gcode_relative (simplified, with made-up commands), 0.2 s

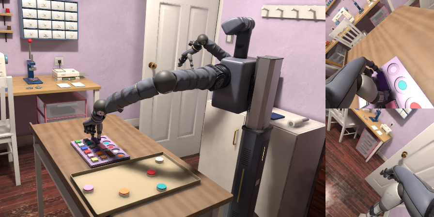R 540 -184 313, 0 0 -100, 100 0 0, 96, tips 15 -12 123, 21 106 124, 4 106 125, -13 107 122, -28 104 102. L 417 645 32, 0 0 -100, -98 21 0, 35, tips 15 -13 124, 15 -81 126, 6 -45 63, -10 -43 56, -22 -42 51. Camera -648 1389 616, 63 -72 -30, -74 -67 8

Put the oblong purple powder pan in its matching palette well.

T2 G91 G1 X0.1 Y0.0 Z0.9 A0.0 B0.0 C0.0 S36.6
T2 M100 (thumb) -0.1 13.9 1.1
T2 M100 (index) -0.9 -13.9 1.0
